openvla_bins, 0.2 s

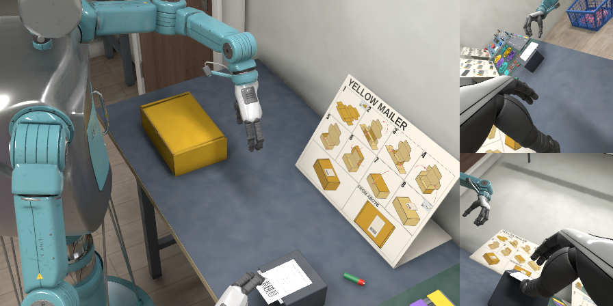R 39 291 1345, 45 -12 89, 48 -80 -35, 40, tips 15 19 124, 21 73 125, 5 74 125. L 43 -51 1614, 0 64 76, -35 -72 60, 82, tips 15 2 125, 21 -95 125, 5 -96 126. Base. Camera 1214, 0 -75 -66

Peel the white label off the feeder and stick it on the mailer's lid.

133 138 141 136 136 119 84 128 130 128 128 125 128 128 125 128 128 128 128 128 128 128 219 128 128 128 128 128 128 128 128 128 128 128 128
